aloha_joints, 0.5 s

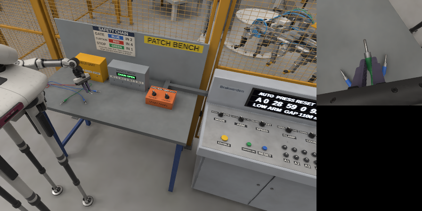R joints -58 100 80 127 -119 -74 40, 577 -134 1006, -14 -38 -91, -94 34 0, 12. Torso joints 641. Base. Camera -384 -934 1994, 69 18 -70, 29 -96 4
[-1.004, 1.737, 1.391, 2.225, -2.084, -1.287, 0.705, 0.11, 0.641, 0.000, 0.000, 0.000]

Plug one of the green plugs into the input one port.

[-0.967, 1.890, 1.454, 2.247, -1.917, -1.043, 0.064, 0.00, 0.641, 0.000, 0.000, 0.000]
